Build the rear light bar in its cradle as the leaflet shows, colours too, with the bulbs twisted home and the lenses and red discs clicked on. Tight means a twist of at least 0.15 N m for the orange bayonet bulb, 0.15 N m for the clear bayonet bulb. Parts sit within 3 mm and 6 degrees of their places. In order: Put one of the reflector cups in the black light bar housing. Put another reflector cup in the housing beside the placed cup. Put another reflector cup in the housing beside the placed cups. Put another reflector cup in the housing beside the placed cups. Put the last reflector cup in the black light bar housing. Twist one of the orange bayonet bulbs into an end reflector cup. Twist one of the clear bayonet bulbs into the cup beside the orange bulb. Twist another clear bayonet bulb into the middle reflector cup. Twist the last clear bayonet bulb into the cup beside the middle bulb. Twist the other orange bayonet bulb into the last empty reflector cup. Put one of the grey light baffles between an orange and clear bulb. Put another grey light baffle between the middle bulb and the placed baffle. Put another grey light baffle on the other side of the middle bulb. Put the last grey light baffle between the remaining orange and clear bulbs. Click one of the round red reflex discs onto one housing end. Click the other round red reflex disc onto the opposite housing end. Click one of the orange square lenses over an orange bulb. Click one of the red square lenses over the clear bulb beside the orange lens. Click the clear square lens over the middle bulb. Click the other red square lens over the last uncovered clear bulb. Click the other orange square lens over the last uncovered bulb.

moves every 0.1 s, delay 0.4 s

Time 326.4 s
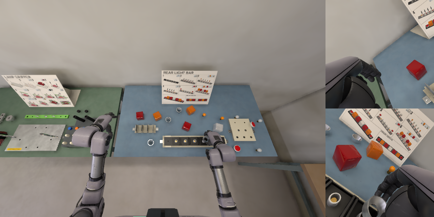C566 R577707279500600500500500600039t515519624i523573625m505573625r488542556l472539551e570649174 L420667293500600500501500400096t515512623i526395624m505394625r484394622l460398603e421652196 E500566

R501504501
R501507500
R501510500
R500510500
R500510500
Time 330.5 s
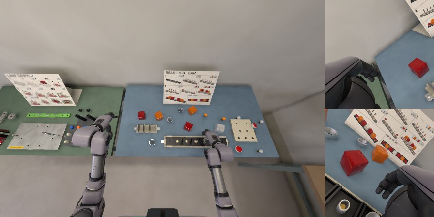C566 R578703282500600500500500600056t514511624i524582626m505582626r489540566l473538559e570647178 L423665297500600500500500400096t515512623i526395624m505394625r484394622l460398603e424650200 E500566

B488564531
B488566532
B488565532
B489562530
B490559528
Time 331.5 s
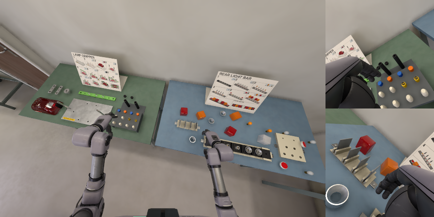C566 R572704285500600500499500600056t514511624i524582626m505582626r489540566l473538559e569647180 L418665297500600500502500400096t515512623i526395624m505394625r484394622l460398603e422650200 E500566

hold
hold
hold
hold
hold
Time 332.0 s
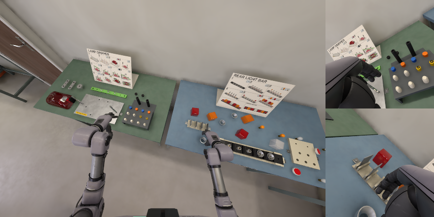C566 R577705279500600500499500600056t515511624i524582626m505582626r489540566l473538559e570649175 L422666293500600500501500400096t515512623i526395624m505394625r484394622l460398603e423652195 E500566

hold
R500508500t500503500i500498500m500498500
R500516500t501504500m500498499
R500523500t501508500i500496500m500496499r500501498l500500498
R501526500t501500500i500500499m500499500r500501500l500500501
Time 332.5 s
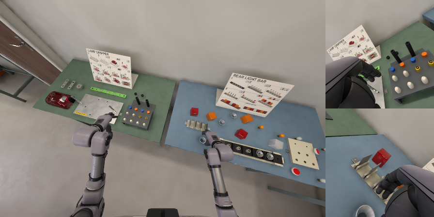C566 R577705279500600500499500600056t515511624i524582626m505582626r489540566l473538559e570649175 L423666293500600500501500400096t515512623i526395624m505394625r484394622l460398603e423652195 E500566

R501523500t500499500i500500499r500500501l500500501
R500516500i500501500
R500508500
hold
hold
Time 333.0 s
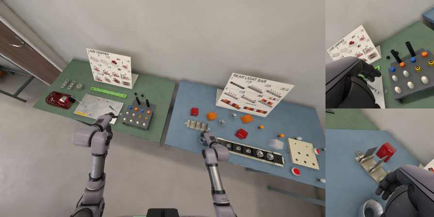C566 R577715279500600500499500600049t516515625i523579625m505579625r489541565l473538559e568649177 L423666293500600500501500400096t515512623i526395624m505394625r484394622l460398603e423652195 E500566

hold
Rt500502500i500498500m500498500
Rt500505500i500495500m500495500
Rm500495500
Rt500505500i500495500m500495500
Rt500504500i500495500m500495500
Rt500499500i500495500m500499500
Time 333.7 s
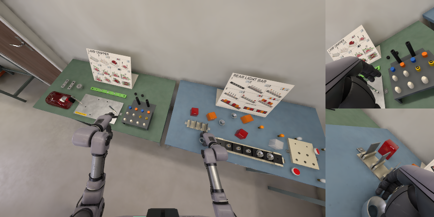C566 R577718279500600500499500600049t515515625i523579625m505578625r489540566l473538560e568650178 L423666293500600500501500400096t515512623i526395624m505394625r484394622l460398603e423652195 E500566

Rt500503499i500499500m500498499
Rt500509498i500499499m500497498r500500498l500500498
Rt501513498i500498499m500496498r500500497
Rt501509499m500496499l500500497
R500499500t501509499i500495500m500495499r500500497
R500491500t501510499m500494499r500500497l500500498
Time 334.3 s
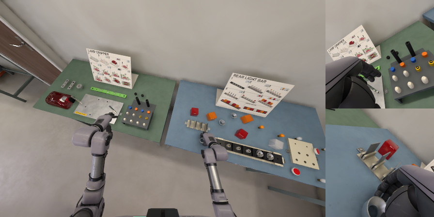C566 R577718279500600500499500600041t515517624i523573626m505573625r489540566l473538560e568650178 L423666293500600500501500400096t515512623i526395624m505394625r484394622l460398603e423652195 E500566

R503481499t500511498i500494499l500500498
R513471497r500500497l500500498
R523468494l500500498
R527477494t501511498r500501497l500501498
R523490494
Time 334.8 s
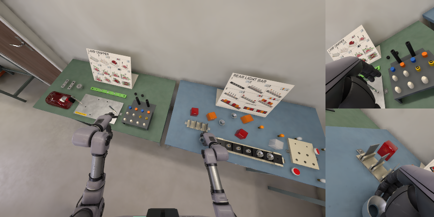C566 R577715279500600500499500600039t515519624i523574626m505574625r489540561l473538556e568650177 L423666293500600500501500400096t515512623i526395624m505394625r484394622l460398603e423652195 E500566

R512498497
Rr500501498l500501498
hold
R500500500
B500499499
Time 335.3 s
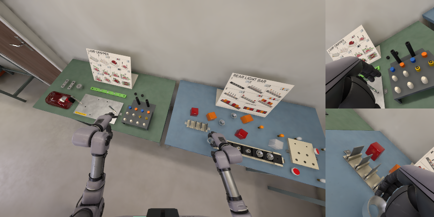C566 R588705277500600500499500600039t515519624i523573625m505574625r488541558l473539553e584644173 L423666293500600500501500400096t515512623i526395624m505394625r484394622l460398603e423652195 E500566

B504492493
B509480482
B515467470
B520456460
B523449453
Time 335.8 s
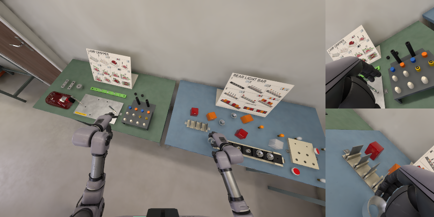C566 R589705277500600500500500600039t515519624i523573625m505574625r488542556l472540551e586643172 L423666293500600500501500400096t515512623i526395624m505394625r484394622l460398603e423652195 E500566

B524445450
B524446451
B521453457
B517463466
B511475477
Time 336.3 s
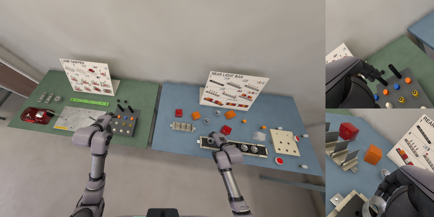C566 R595705278500600500501500600039t515519624i523573625m505574625r488542556l472540551e588643173 L429666297500600500499500400096t515512623i526395624m505394625r484394622l460398603e425651196 E500566

B505490490
hold
hold
hold
hold
